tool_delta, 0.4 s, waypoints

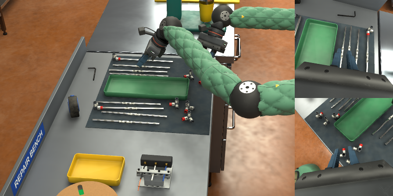R 173 1032 1590, -41 78 -48, -76 0 65, 27. L -73 1038 1643, -59 80 13, 21 0 98, 18. Camera 1990, -3 60 80, 100 5 0

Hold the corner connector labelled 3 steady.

R506495520498500502500 L523499534503503495500
